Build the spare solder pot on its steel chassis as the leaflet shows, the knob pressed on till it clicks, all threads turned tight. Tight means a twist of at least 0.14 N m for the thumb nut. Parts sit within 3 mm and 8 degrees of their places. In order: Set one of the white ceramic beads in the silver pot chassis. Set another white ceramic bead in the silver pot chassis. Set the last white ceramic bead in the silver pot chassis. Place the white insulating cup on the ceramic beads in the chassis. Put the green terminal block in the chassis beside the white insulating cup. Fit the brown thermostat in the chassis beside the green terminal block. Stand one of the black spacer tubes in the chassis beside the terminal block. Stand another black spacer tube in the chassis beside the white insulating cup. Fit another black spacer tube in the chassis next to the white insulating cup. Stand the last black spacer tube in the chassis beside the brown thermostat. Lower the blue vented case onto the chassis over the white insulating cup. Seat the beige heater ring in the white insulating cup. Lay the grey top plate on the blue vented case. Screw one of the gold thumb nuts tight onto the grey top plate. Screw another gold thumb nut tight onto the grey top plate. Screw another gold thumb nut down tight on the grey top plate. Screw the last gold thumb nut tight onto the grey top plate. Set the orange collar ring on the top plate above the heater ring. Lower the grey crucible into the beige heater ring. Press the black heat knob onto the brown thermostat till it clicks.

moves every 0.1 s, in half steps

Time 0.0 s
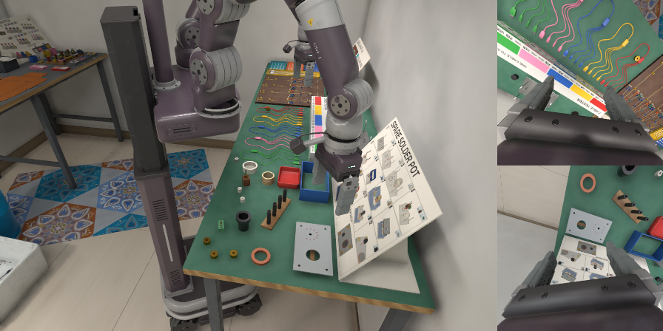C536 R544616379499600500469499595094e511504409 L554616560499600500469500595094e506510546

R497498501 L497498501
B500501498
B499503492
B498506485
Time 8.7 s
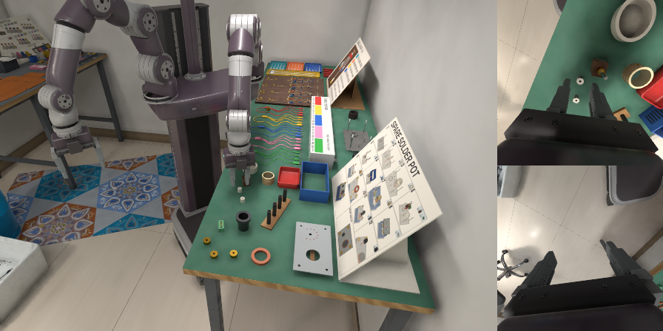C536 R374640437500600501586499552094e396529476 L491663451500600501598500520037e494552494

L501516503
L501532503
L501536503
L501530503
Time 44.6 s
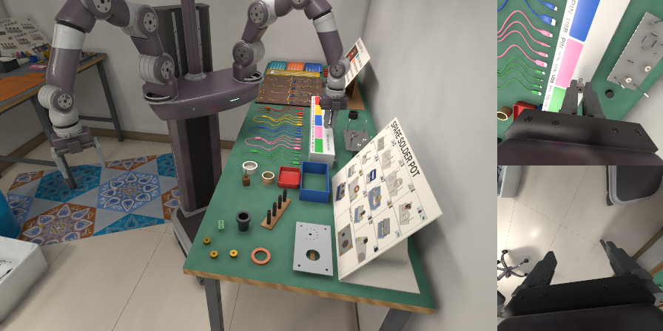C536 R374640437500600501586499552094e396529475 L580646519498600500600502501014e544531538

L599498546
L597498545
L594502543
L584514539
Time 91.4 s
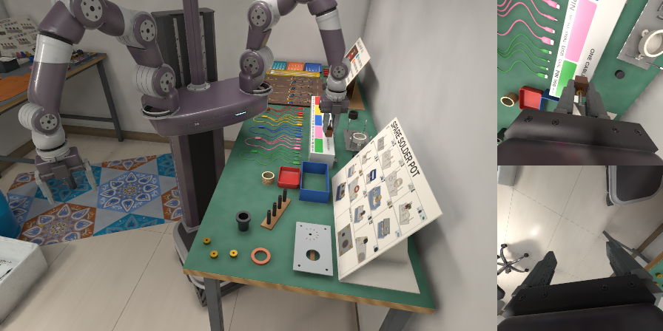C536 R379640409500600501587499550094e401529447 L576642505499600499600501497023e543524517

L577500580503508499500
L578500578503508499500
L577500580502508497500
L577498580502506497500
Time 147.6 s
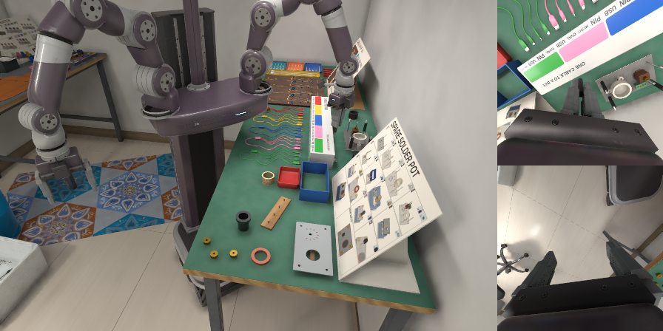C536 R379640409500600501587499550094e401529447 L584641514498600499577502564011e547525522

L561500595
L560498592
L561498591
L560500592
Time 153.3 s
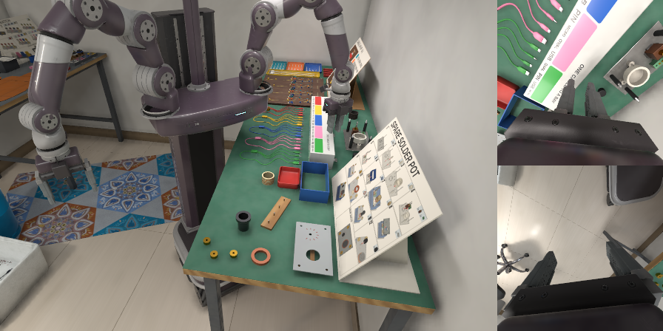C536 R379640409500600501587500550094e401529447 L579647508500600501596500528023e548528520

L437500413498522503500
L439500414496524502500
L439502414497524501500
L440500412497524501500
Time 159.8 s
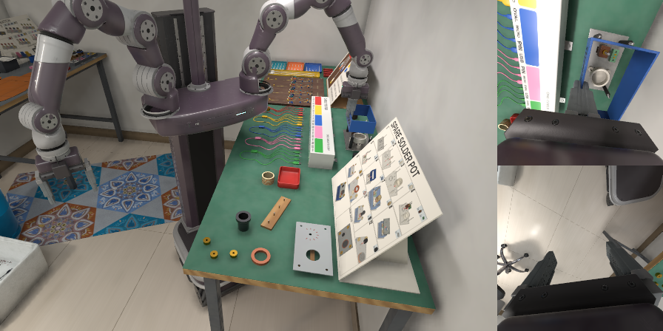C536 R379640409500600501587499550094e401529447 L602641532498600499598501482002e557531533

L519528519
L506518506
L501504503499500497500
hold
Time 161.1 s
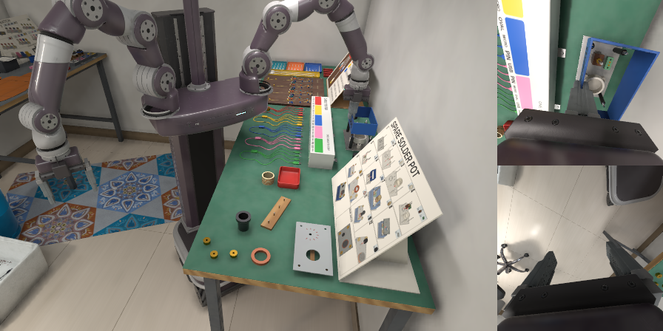C536 R379640409500600501587499550094e401529447 L604645535500600499598500482002e560534534

L500512500
L500518500
L500522500
L499522502
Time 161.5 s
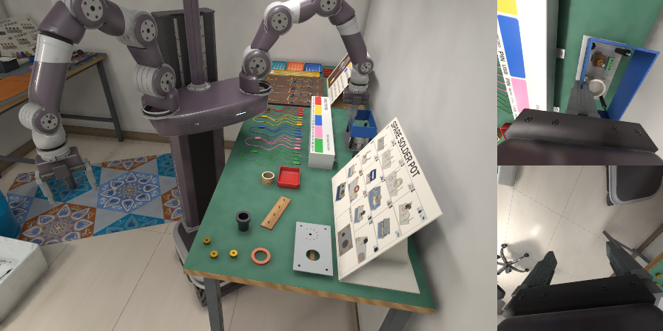C536 R379640409500600501587499550094e401529447 L604649535499600499598501482002e562537534

L499522502
L500522500
L500522500
L499522502
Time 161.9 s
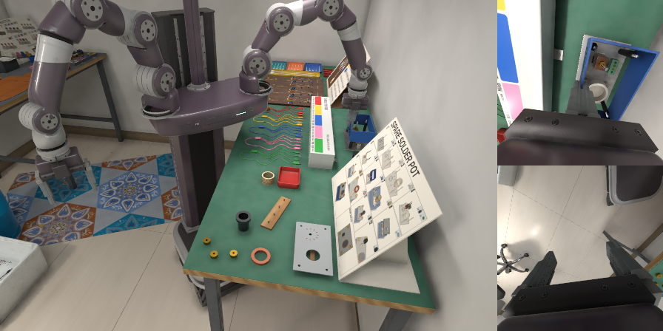C536 R379640409500600501587499550094e401529447 L605655535499600499598500482002e565540534

L499522502
L497522501
L500522500
L500520500
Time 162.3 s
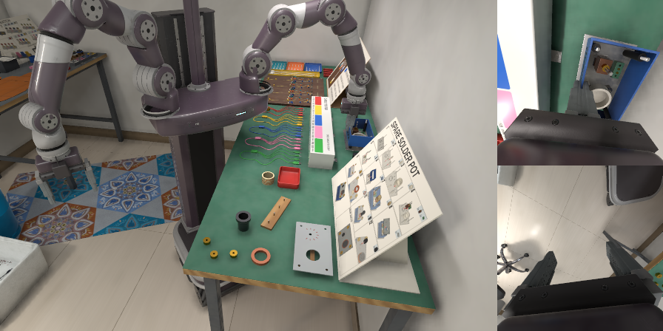C536 R379640409500600501587499550094e401529447 L604660535499600499598500483002e567544534

L500518500
L500510500
L497502501500500500512
hold
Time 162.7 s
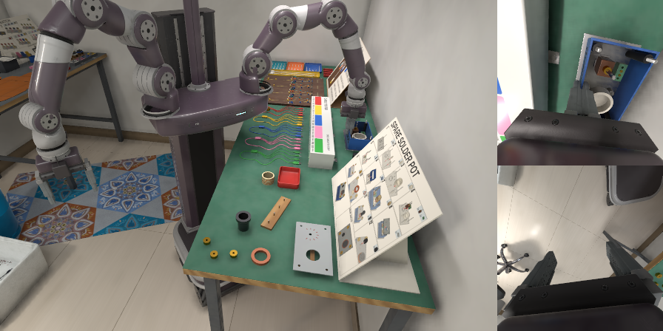C536 R379640409500600501587499550094e401529447 L604663535499600499598500483014e568546534

hold
hold
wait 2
L500478500
L498454499
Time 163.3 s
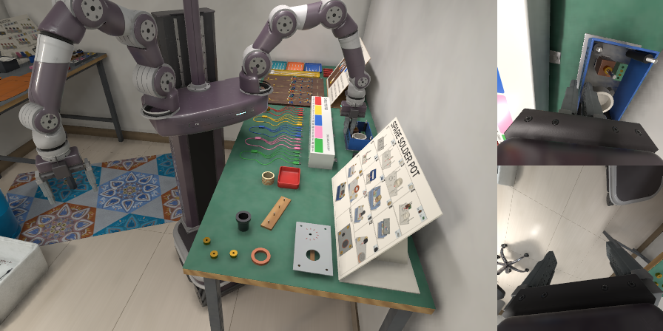C536 R379640409500600501587499550094e401529447 L604661535499600499598500483014e567544534

L488436490500496500500
L474430477500490500507
L455450455500478500500
L437478434499466502506
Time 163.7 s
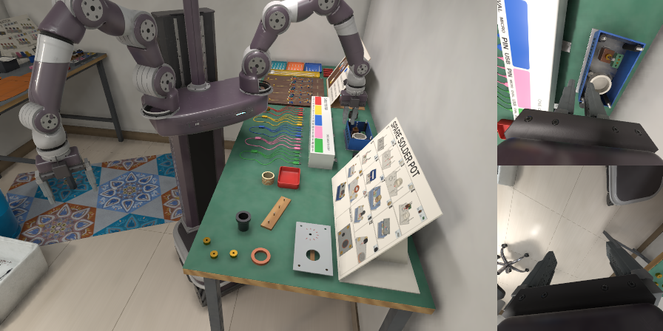C536 R379640409500600501587500550094e401529447 L599648529500600500600500491021e559534531

L428494423499462502500
L423498420499460502505
L421500419499460502500
L422500422499462502506
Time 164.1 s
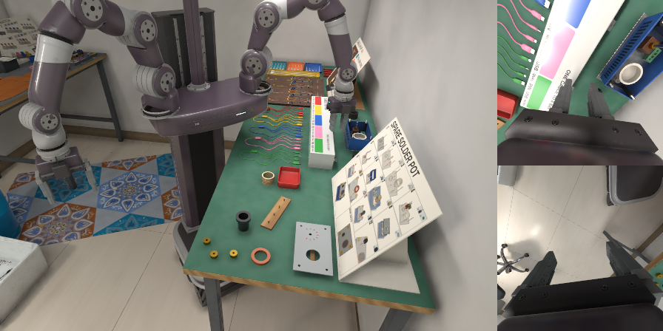C536 R379640409500600501587500550094e401529447 L583648513500600500598500520032e550529521

L421500424499462502500
L418500424499460502505
L417498426498460503500
L415498429496460502505
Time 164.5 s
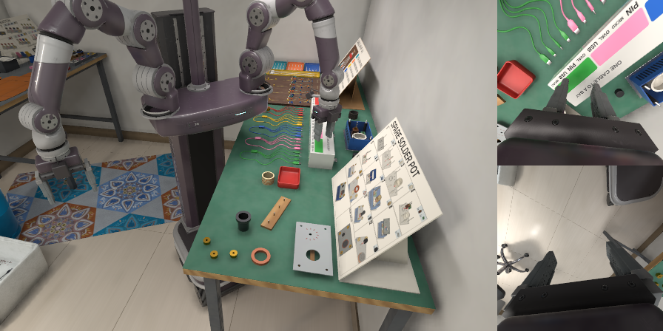C536 R379640409500600501587500550094e401529447 L566647497500600501588499547043e541526511

L411500434497462501500
L409500438497462501506
L408500439498460503500
L407500441498460503505
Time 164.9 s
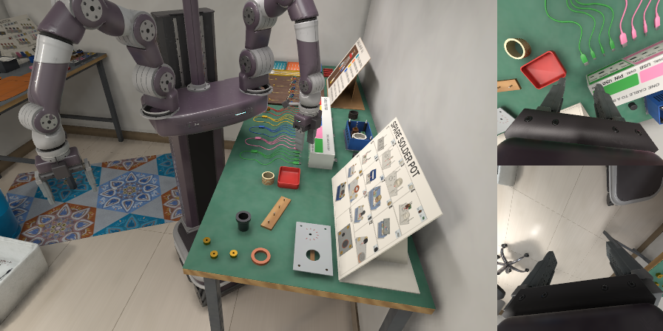C536 R379640409500600501587499550094e401529447 L547647483501600502571498571054e530525503

L403500443498462503500
L405500445496462502505
L407500446496462502500
L412506449498462503500
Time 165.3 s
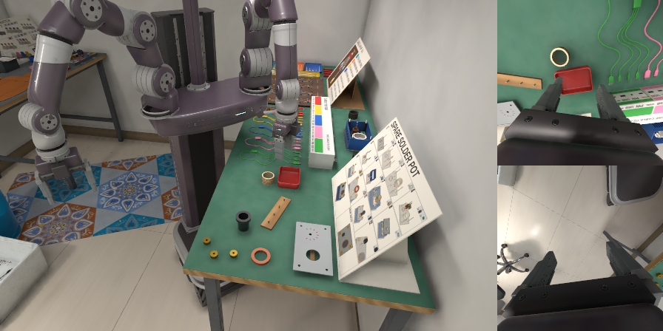C536 R379640409500600501587499550094e401529447 L527647471502600501547498588064e518525496

L430532461498472503500
L457556475498484503500
L479556489498492503500
L494542498498496503503
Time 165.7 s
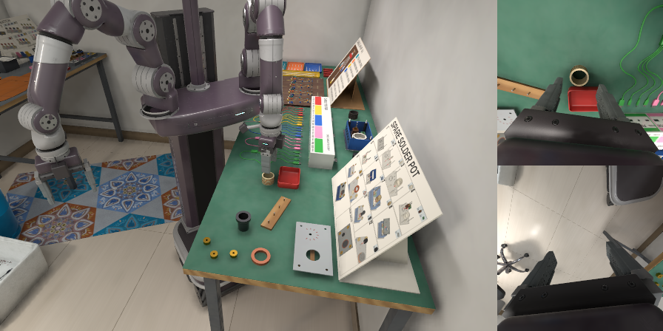C536 R379640409500600501587499550094e401529447 L516657465501600501534498594064e513533486

L499522502
hold
L501500503
L501500503
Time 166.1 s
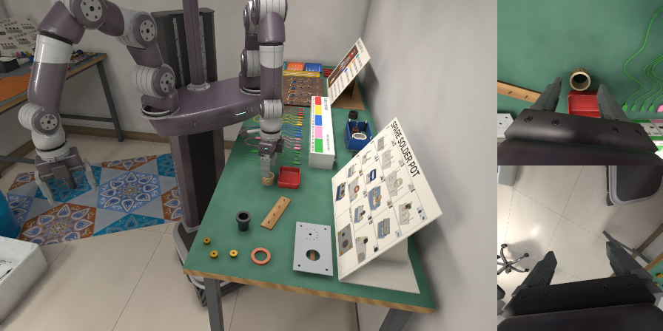C536 R379640409500600501587499550094e401529447 L516660465500600501533499594067e513535484

hold
hold
hold
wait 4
L501516503
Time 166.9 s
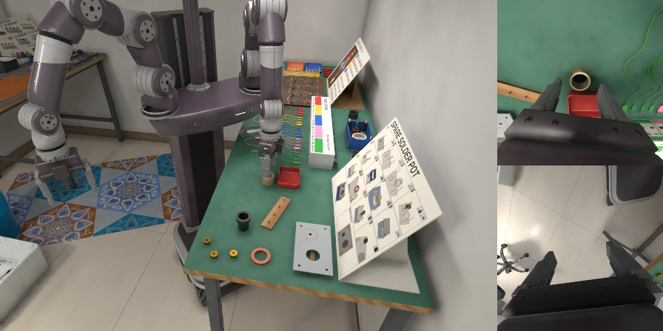C536 R379640409500600501587499550094e401529447 L516660464500600501533499594067e513535484

L499532502
L500534500
L500528500
L501518503
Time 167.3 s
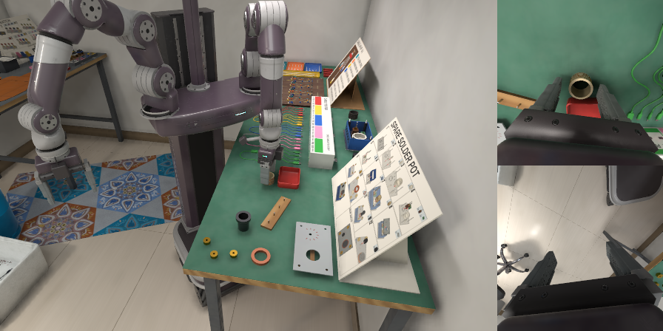C536 R379640409500600501587499550094e401529447 L516667465500600501533499594067e514541480

hold
hold
hold
L501498503500500500497
hold
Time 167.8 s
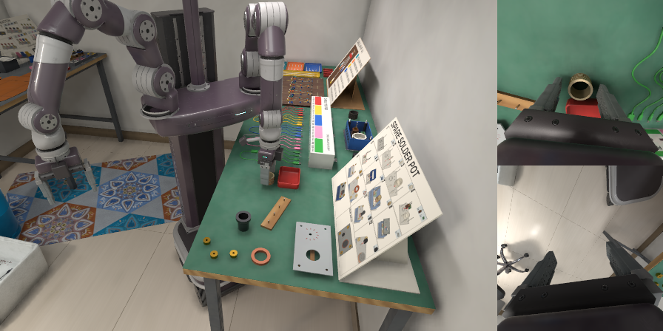C536 R379640409500600501587499550094e401529447 L516667465500600501533499594064e514542480

L502498501500500500497
hold
L501498503500500500497
hold
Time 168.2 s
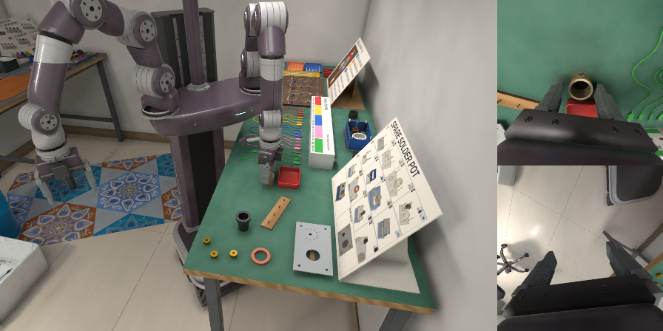C536 R379640409500600501587499550094e401529447 L516667465500600501533499594058e514542480

L501500503500500500497
hold
L502498501499500502497
hold
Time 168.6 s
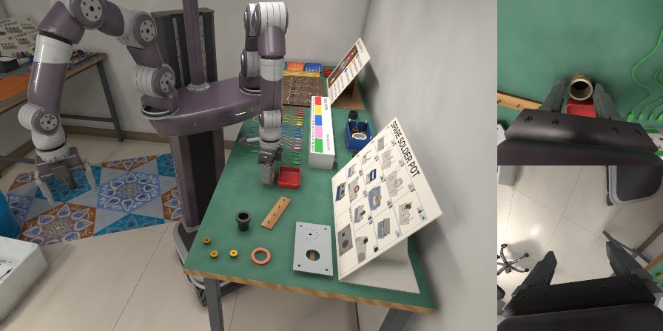C536 R379640409500600501587499550094e401529447 L516667464500600501533499594052e514542480

L501500503500500500497
hold
L499498502500500500497
hold
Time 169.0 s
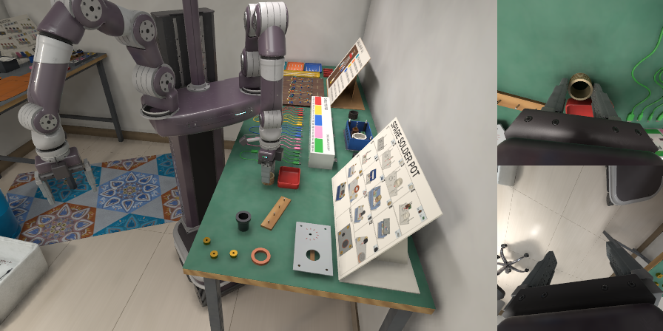C536 R379640409500600501587499550094e401529447 L516667464500600501533499594046e514542479

L501500503500500500497
hold
L502500501500500500497
hold
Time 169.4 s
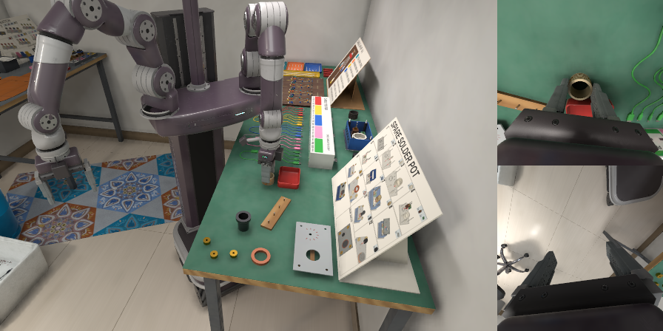C536 R379640409500600501587499550094e401529447 L516667464500600501533499594043e514542479

L502500501498500499497
hold
hold
L501502503
